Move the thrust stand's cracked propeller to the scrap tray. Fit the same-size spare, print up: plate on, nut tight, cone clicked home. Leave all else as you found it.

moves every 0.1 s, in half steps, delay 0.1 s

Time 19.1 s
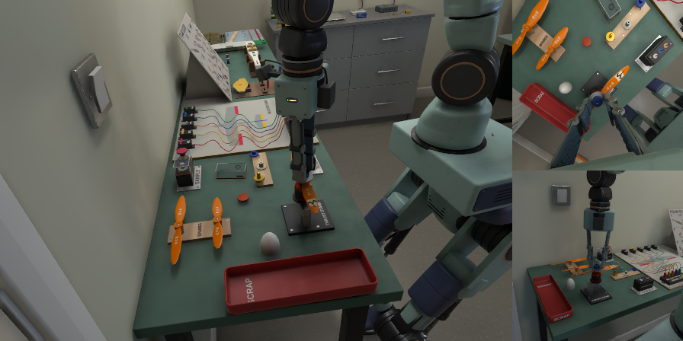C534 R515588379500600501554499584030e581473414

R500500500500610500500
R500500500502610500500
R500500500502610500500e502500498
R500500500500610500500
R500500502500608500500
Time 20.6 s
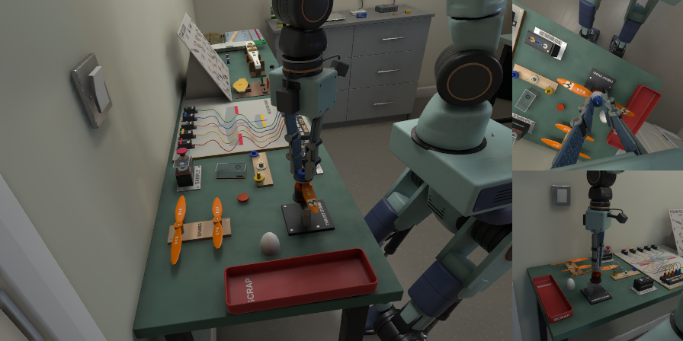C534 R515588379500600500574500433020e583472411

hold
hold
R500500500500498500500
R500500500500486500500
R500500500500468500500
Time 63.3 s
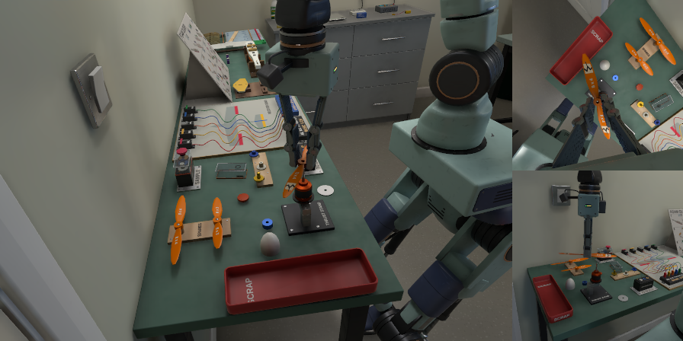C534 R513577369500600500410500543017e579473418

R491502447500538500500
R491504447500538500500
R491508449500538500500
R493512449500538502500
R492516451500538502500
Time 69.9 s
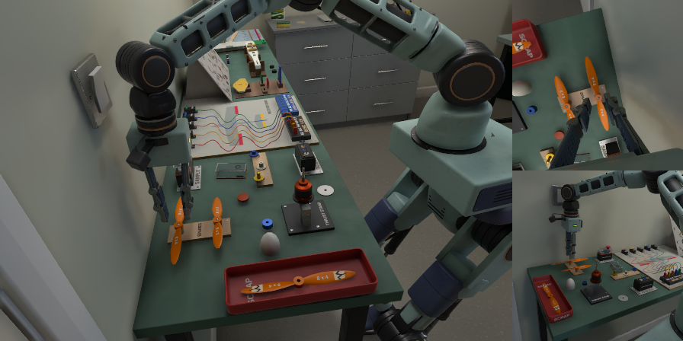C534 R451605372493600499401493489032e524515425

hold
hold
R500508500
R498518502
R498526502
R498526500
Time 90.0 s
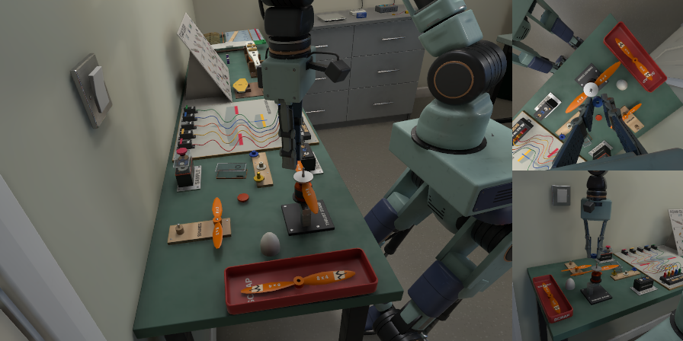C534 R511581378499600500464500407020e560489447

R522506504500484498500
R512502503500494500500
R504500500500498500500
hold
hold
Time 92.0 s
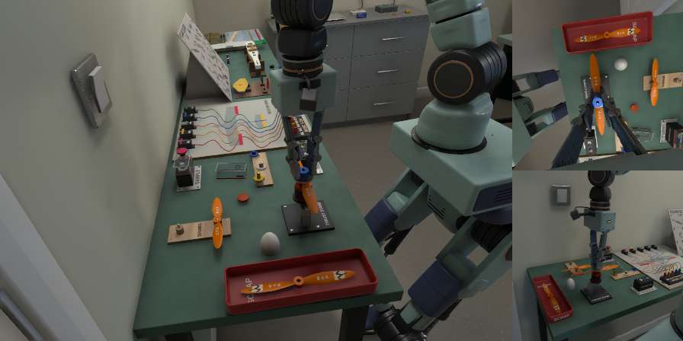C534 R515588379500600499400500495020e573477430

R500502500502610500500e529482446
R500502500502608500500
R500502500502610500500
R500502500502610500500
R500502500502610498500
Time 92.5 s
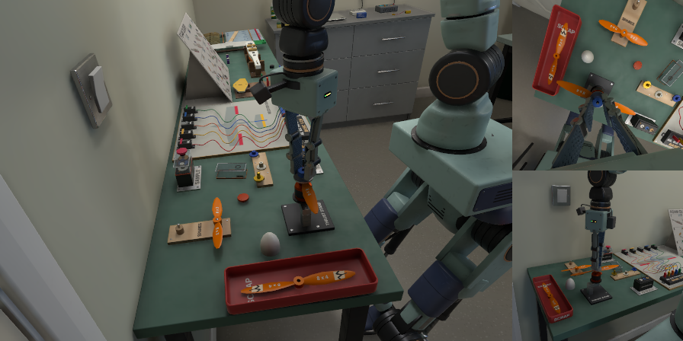C534 R515588379500600500437500578020e580473419

R500502500502610498500
R500502500502610500500
R500502500500610500500
R500502500500608500500e500500496
R500502498502610500500
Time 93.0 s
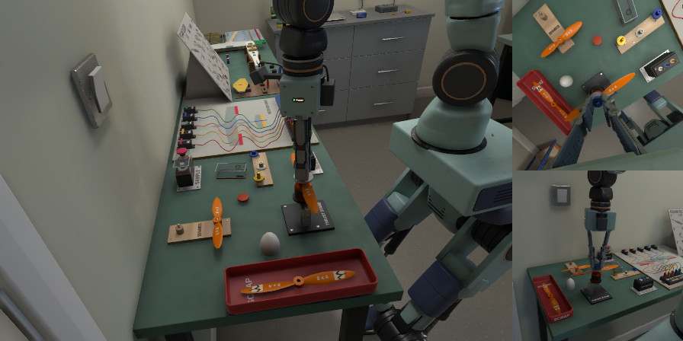C534 R515588379500600500535500594020e582473413

R500502498500612500500
R500502498500610500500
R500502498502610498500
R500502498500610498500
R500502498500610498500
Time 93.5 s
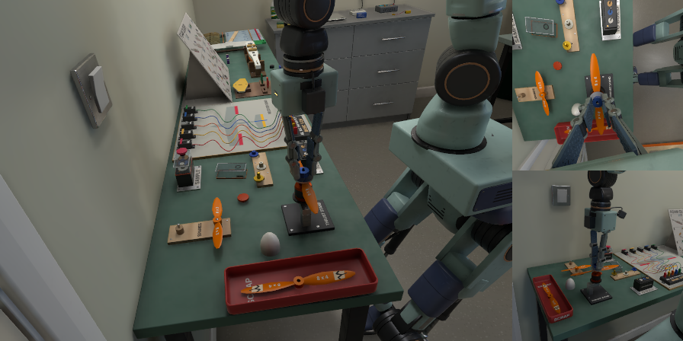C534 R515589379500600500599500517020e583472412

R500502498500606498500
R500502498500598498500
R498502498500572498500
R498502500500546498500
R498502500500522498500
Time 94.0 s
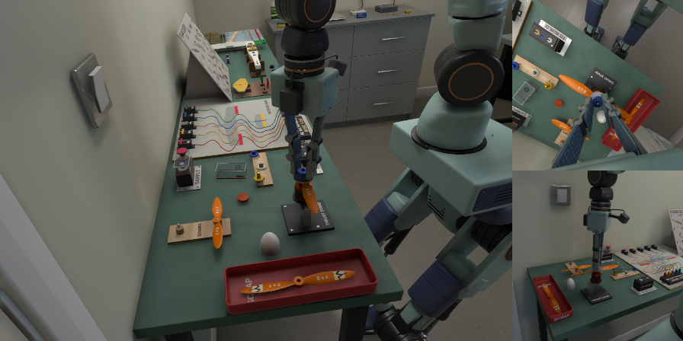C534 R515589379499600500578501438020e584472410

R498502500500508498500
hold
hold
R498502500500498498510
hold
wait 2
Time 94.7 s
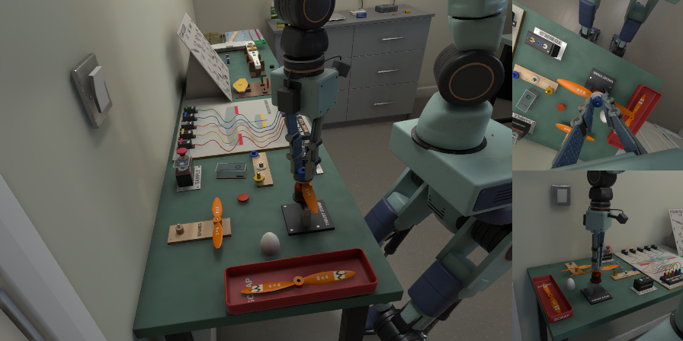C534 R515589379500600500574500432020e583472410

hold
R500500500
R502500500500498500500
R500500500500486500500
R500500500500466500500
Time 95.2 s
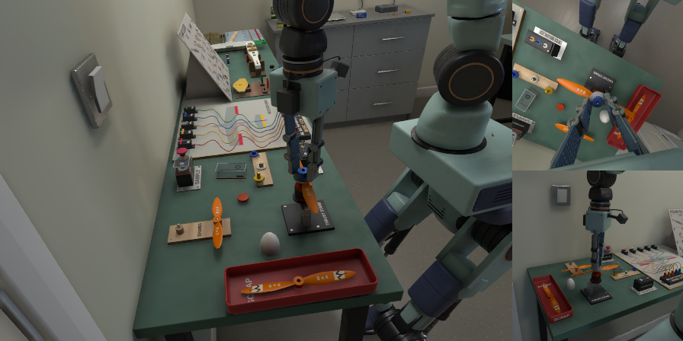C534 R515589379500600500577500436030e583472410

R500500500500438500500
R500500500498412500500e499500510
R500500500498398500500
R500500500500394500500
R500500498500390500500
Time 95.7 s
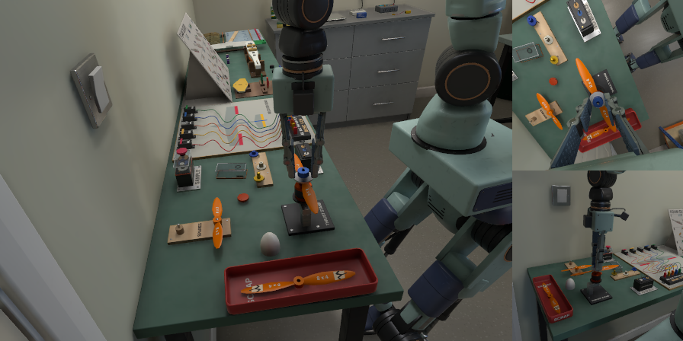C534 R515589379500600500600500501030e583472411

R500500500500388500500
R500500502498390500500
R500500500498390500500e497500512
R500500500500390500500
R500500500500390500500
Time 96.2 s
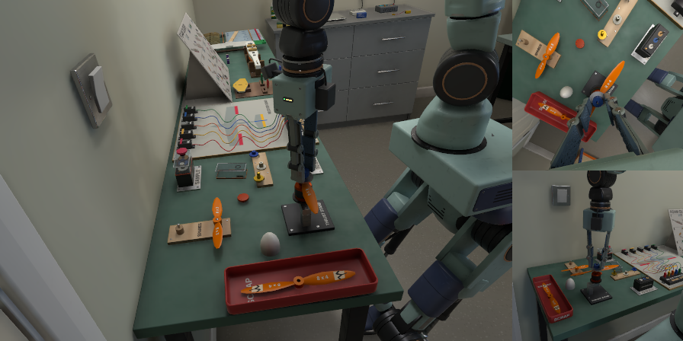C534 R515589379500600500550500587030e582473413

R500500498500390500500
R500500500500388500500e492502517
R500500500498390500500
R500498502498390500500
R502500500500390500500e488506525
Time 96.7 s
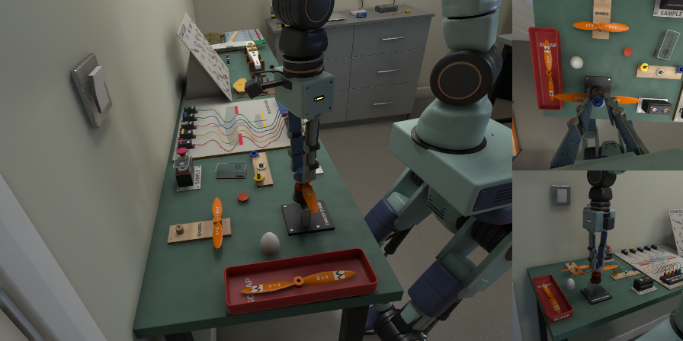C534 R515588379500600500442500581030e580473417

R500500500500388500500
R500500500500390500500
R500500500500390500500e474514548
R502500500500390500500
R500500502500390500500
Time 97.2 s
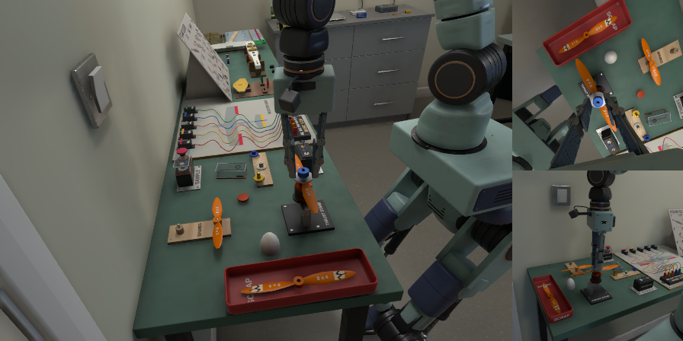C534 R515588379500600500401500489030e574476429

R500500500500390500500
R500500498500392498500
R500500500498396498500
R500500500498404500500
R500500500500426500500
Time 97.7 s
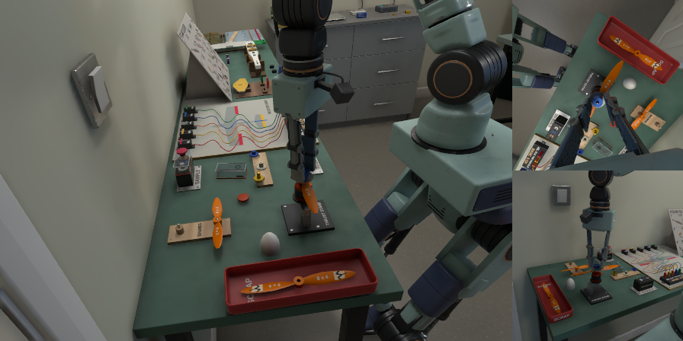C534 R515588379500600500447500415030e565484442

R500502500500454500500
R500502500500478500500
hold
R500500500
R500500498500502500470
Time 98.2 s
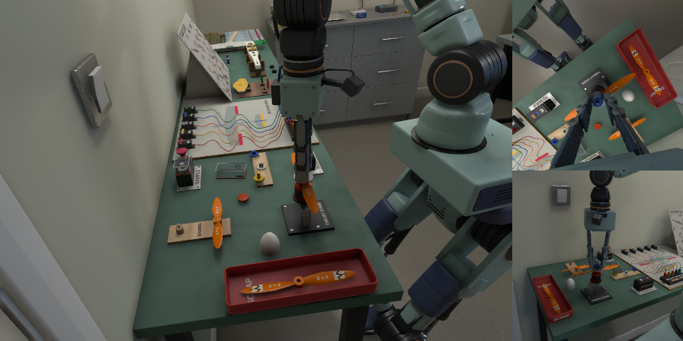C534 R515588379500600500475500403030e561489448

hold
R500500500
hold
hold
hold
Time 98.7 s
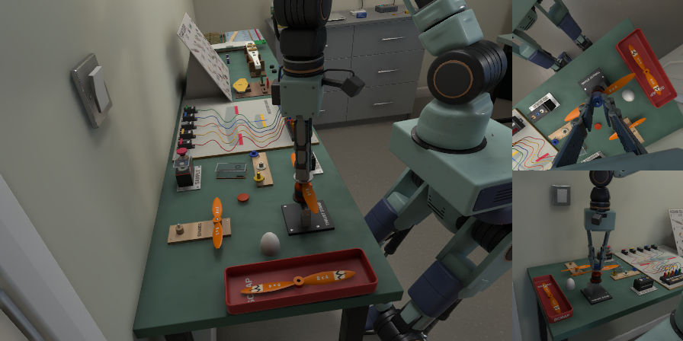C534 R515588379500600500475500403020e561489448

R500500500500502500500
R500500500500514500500
R500500500500534500500e511490489
R500500500500562500500
R500500500500586500500
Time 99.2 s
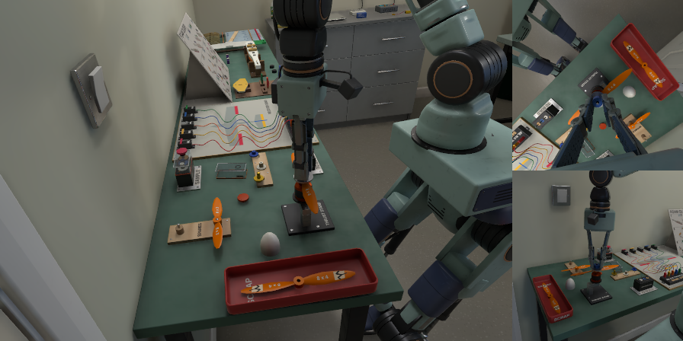C534 R515588379500600500450500413020e563486445

R500500500502600500500
R500500500502608500500
R500500500502610500500
R500500500502610500500
R500500500502608500500
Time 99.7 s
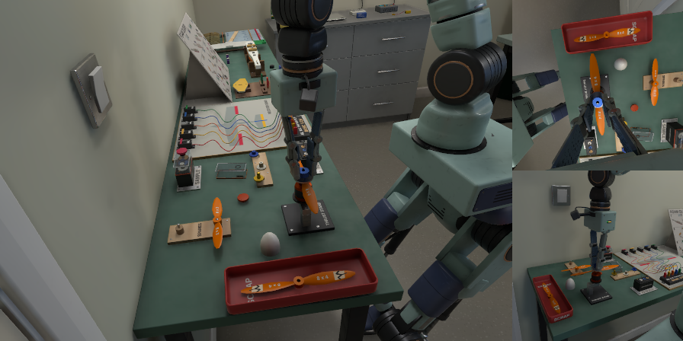C534 R515589379500600499401500485020e572478432

R500500500502610500500
R500500500502610500500e518490459
R500500500502608498500
R500500500502608498500
R500500500502610498500
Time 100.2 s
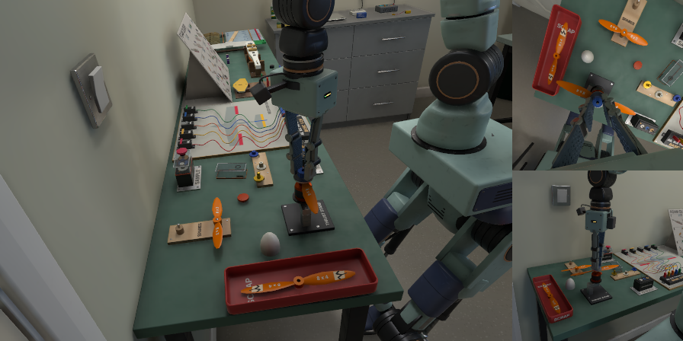C534 R515589379500600500437500578020e580473419

R500500500500610500500
R500500500502610500500
R500500500502610498500
R500500500500610500500
R500500500502610500500
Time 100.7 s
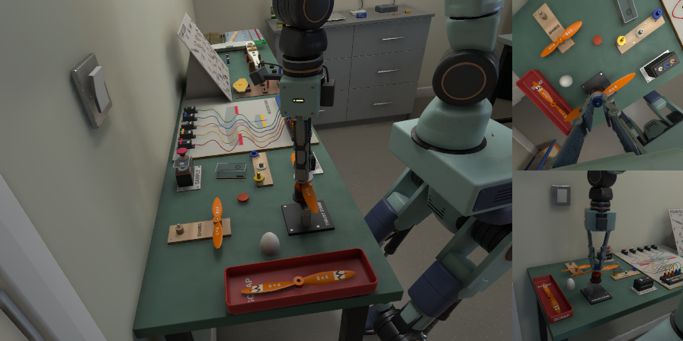C534 R515589379500600500536500593020e582473413

R500500500502610500500
R500500500500610500500
R500500498500610498500
R500500498502612498500e496500502
R500500498502610498500
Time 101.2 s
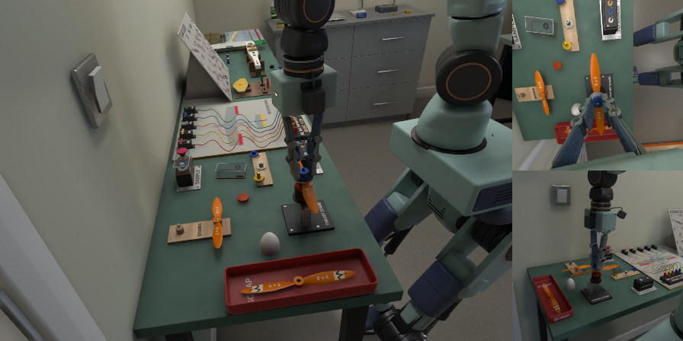C534 R515589379499600500599501516020e583472411

R500500500500604498500
R500500500500598498500
R500500500500574498500
R500500500500546498500
R498500500500522498500
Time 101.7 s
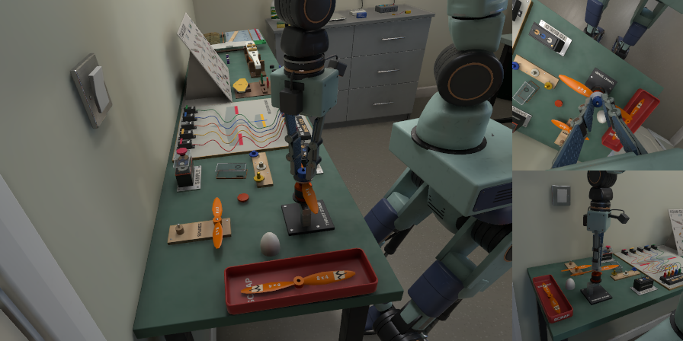C534 R515589379499600500578501438020e584472410

hold
hold
R500500500500500500510
hold
R500500500498500498500
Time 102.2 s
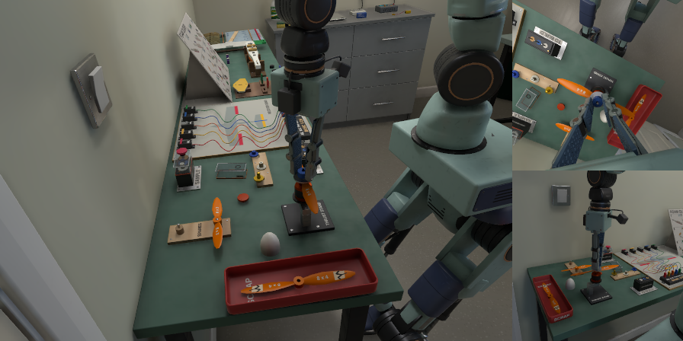C534 R515589379499600500574501433030e584472410

hold
R500500500500498500500
R500500500500484500500
R500500500500466500500
R500500500500438500500
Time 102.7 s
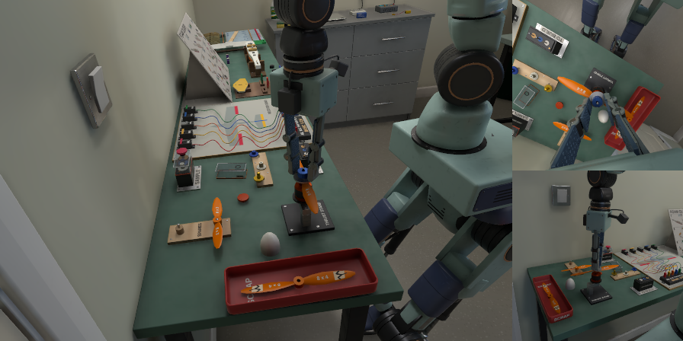C534 R515589379500600500579500439030e583472410

R500500500500414500500
R500500500500398500500e495502510
R500500500500392500500
R500500500500390500500
R500500500500390500500
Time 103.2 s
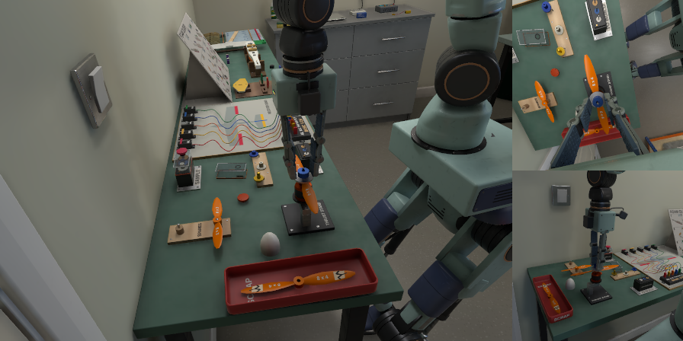C534 R515589379500600500598500521030e583472412

R500500500498388500500
R500500500498390500500
R500500500500390500500e493500513
R500500500500390500500
R500500500500388500500
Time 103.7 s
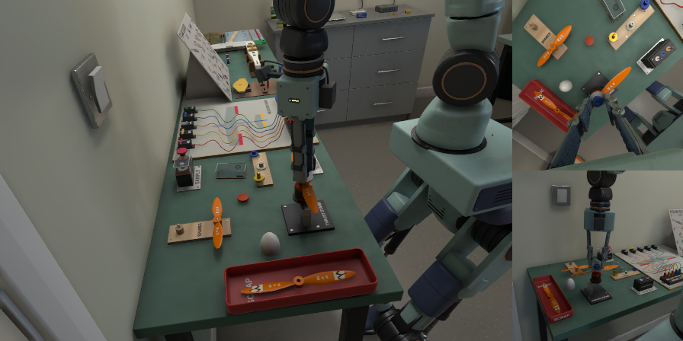C534 R515589379500600500531500595030e582472413

R500500500500388500500
R500500500500390500500e492504517
R500500500500390500500
R500500500500390500500
R502500500500390498500e483506531
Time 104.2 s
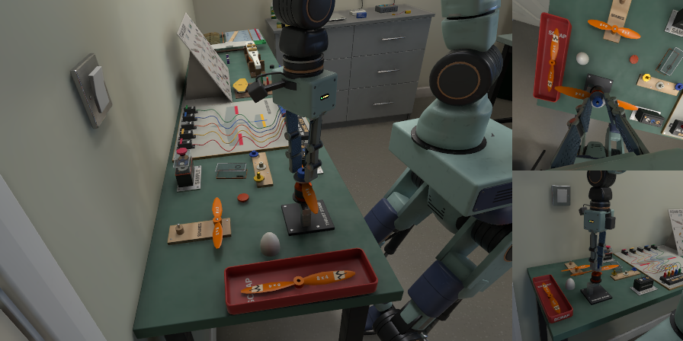C534 R515589379500600500433500574030e580473417

R500500500500388498500
R500500500498390500500
R500500500498390500500e473518554
R502500500500390500500
R498502500500390500500
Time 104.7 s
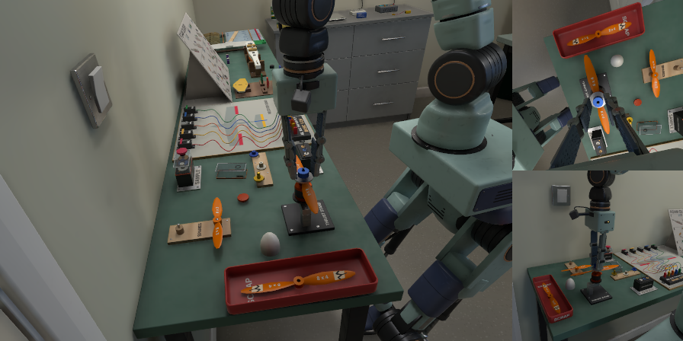C534 R515588379500600500402500480030e575476428

R500502500500390500500
R500500500498394500500
R500500500500404500500
R500500500500428500500
R500500500500456498500
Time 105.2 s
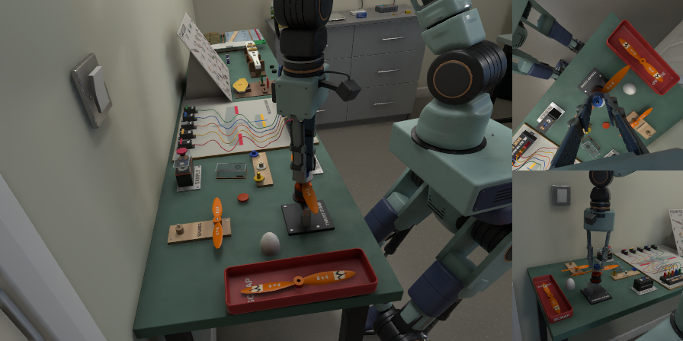C534 R515589379500600500461500408030e564485444

R500500502500478500500
hold
R502500498500500500500
R500500500500502500470
hold
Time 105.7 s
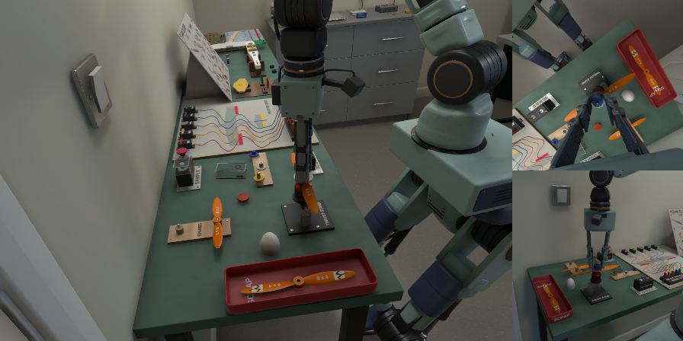C534 R515589379500600500475500403028e562488447

hold
hold
hold
hold
R500500500500502500500
